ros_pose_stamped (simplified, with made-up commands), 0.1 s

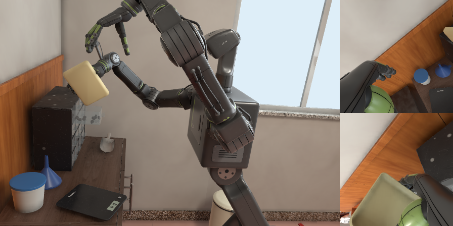R 541 -214 433, 1 99 -12, 85 -7 -53, 96, tips 15 -21 119, 21 111 121, 4 107 123, -13 108 121, -28 104 102. L 427 21 586, 0 0 -100, -100 0 0, 96, tips 15 12 123, 21 -106 124, 4 -106 125, -13 -107 122, -28 -104 102. Camera 359 994 686, -15 -95 -29, -99 12 10
right_pose: {position: {x: 0.5411, y: -0.2143, z: 0.4329}, orientation: {x: -0.656, y: -0.359, z: -0.324, w: 0.580}}
right_gripper: {position: 0.0960}
right_thumb: {thumb_x: 0.0150, thumb_y: -0.0213, thumb_z: 0.1191}
right_index: {index_x: 0.0206, index_y: 0.1108, index_z: 0.1212}
right_middle: {middle_x: 0.0036, middle_y: 0.1075, middle_z: 0.1234}
right_ring: {ring_x: -0.0127, ring_y: 0.1076, ring_z: 0.1210}
right_little: {little_x: -0.0280, little_y: 0.1044, little_z: 0.1018}
left_pose: {position: {x: 0.4265, y: 0.0206, z: 0.5860}, orientation: {x: 0.707, y: -0.707, z: -0.001, w: 0.000}}
left_gripper: {position: 0.0960}
left_thumb: {thumb_x: 0.0150, thumb_y: 0.0120, thumb_z: 0.1231}
left_index: {index_x: 0.0211, index_y: -0.1056, index_z: 0.1242}
left_middle: {middle_x: 0.0040, middle_y: -0.1062, middle_z: 0.1253}
left_ring: {ring_x: -0.0126, ring_y: -0.1069, ring_z: 0.1215}
left_little: {little_x: -0.0282, little_y: -0.1043, little_z: 0.1022}

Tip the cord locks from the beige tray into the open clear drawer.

right_pose: {position: {x: 0.5363, y: -0.1739, z: 0.4112}, orientation: {x: -0.693, y: -0.390, z: -0.298, w: 0.528}}
right_thumb: {thumb_x: 0.0117, thumb_y: -0.0047, thumb_z: 0.1234}
right_index: {index_x: 0.0205, index_y: 0.0970, index_z: 0.1252}
right_middle: {middle_x: 0.0042, middle_y: 0.1007, middle_z: 0.1245}
right_ring: {ring_x: -0.0118, ring_y: 0.0967, ring_z: 0.1238}
left_pose: {position: {x: 0.4265, y: 0.0205, z: 0.5861}, orientation: {x: 0.707, y: -0.707, z: 0.000, w: 0.000}}
